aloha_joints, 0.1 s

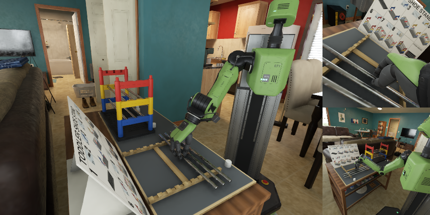R joints 29 21 94 -97 34, 583 -339 33, -6 5 -100, 76 -65 -7, 7, tips 14 37 125, 20 58 127, 4 58 126, -10 40 67. Torso joints 586. Base. Camera 1155 -227 441, -88 -32 -34, -35 94 3
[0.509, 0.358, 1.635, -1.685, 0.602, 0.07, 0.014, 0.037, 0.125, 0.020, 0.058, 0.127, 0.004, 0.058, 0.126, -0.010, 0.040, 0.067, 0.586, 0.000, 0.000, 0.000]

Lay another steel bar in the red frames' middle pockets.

[0.517, 0.359, 1.639, -1.697, 0.599, 0.00, 0.016, 0.057, 0.118, 0.020, 0.051, 0.125, 0.004, 0.050, 0.122, -0.010, 0.040, 0.066, 0.586, 0.000, 0.000, 0.000]
